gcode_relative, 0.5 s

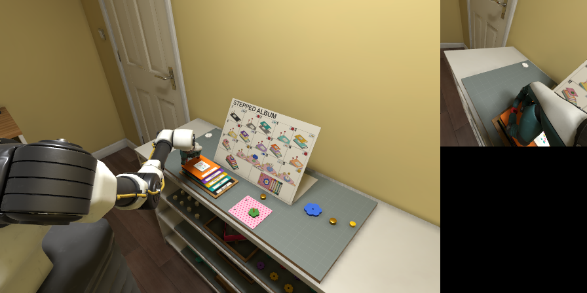R 665 -154 875, 5 27 -96, 98 -17 0, 4, tips 17 32 106, 18 58 108, 6 44 67, -10 41 60, -21 40 54. Base. Camera -234 -462 1558, 82 14 -56, 11 -99 -8

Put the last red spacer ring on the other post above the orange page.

G91 G1 X-0.1 Y0.1 Z-11.1 A0.0 B0.0 C0.0 S1.9
